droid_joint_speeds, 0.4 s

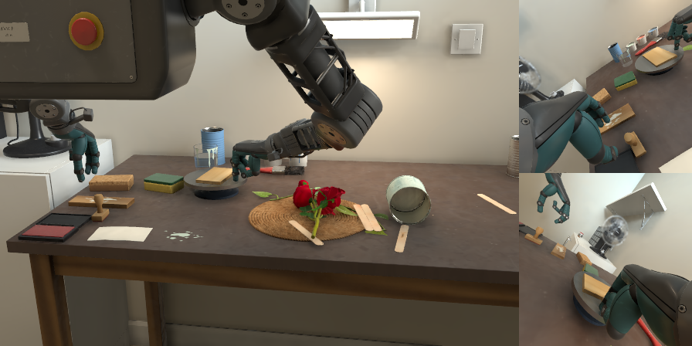R joints 36 29 -53 63 116 -37 -84, 607 -98 55, 20 41 -89, 39 80 45, 0, tips 21 44 80, 17 47 124, 6 43 75, -10 40 66. L joints 34 65 -72 129 14 -68 80, 416 223 116, 1 -1 -100, -100 -7 -1, 44, tips 15 -17 124, 24 -76 125, 6 -77 125, -10 -40 66. Torso joints 406. Base. Camera -791 -404 502, 94 17 -29, 17 -99 -2

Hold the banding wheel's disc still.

[0.01, 0.00, 0.00, 0.00, 0.00, 0.00, 0.00, 1.00, 0.000, 0.000, 0.000, 0.000, 0.000, 0.000, 0.000, 0.000, 0.000, 0.000, 0.000, 0.000, 0.00, 0.01, -0.01, -0.01, 0.00, 0.07, -0.07, 0.54, 0.000, 0.000, 0.000, 0.000, 0.000, 0.000, 0.000, 0.000, 0.000, 0.000, 0.000, 0.000, 0.000, 0.000, 0.000, 0.000]
